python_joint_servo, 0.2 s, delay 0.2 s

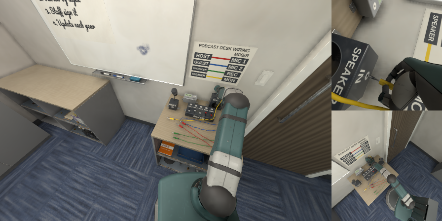R joints 23 58 68 -14 -70, 807 -350 177, 38 -78 -49, 90 43 3, 1, tips 18 36 105, 18 59 107, 6 45 63. Torso joints 659. Base. Camera 20 171 790, 67 -1 -74, -2 -100 0
arm.servo_j([0.406, 1.019, 1.179, -0.241, -1.219])
arm.gripper.move(0.001)
arm.move_thumb(0.018, 0.036, 0.105)
arm.move_index(0.018, 0.059, 0.107)
arm.move_middle(0.006, 0.045, 0.063)
torso.move(0.659)
base.move(0.000, 0.000, 0.000)

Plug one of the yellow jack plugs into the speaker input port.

arm.servo_j([0.404, 0.972, 1.267, -0.293, -1.223])
arm.gripper.move(0.000)
arm.move_thumb(0.019, 0.047, 0.099)
arm.move_index(0.020, 0.047, 0.101)
base.move(0.000, 0.000, -0.001)
